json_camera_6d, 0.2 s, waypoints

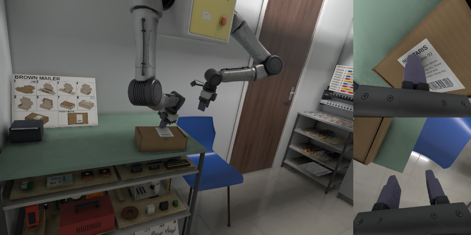R 148 -61 1162, -21 82 53, 46 -40 79, 47. L -76 44 1164, -42 77 49, 69 62 -37, 0. Base. Camera 1332, 13 -94 -31
{"right": {"position": [0.148, -0.061, 1.162], "rotation": [-0.862, -0.411, 0.296, 0.462, -0.397, 0.793], "gripper": 0.047}, "left": {"position": [-0.076, 0.044, 1.164], "rotation": [0.586, -0.183, 0.789, 0.694, 0.616, -0.373], "gripper": 0.000}, "base": [0.000, 0.000, 0.000]}

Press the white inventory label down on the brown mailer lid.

{"right": {"position": [0.148, -0.061, 1.162], "rotation": [-0.862, -0.411, 0.296, 0.462, -0.397, 0.793], "gripper": 0.047}, "left": {"position": [-0.069, 0.053, 1.145], "rotation": [0.586, -0.182, 0.789, 0.693, 0.617, -0.372], "gripper": 0.000}, "base": [0.000, 0.000, 0.000]}
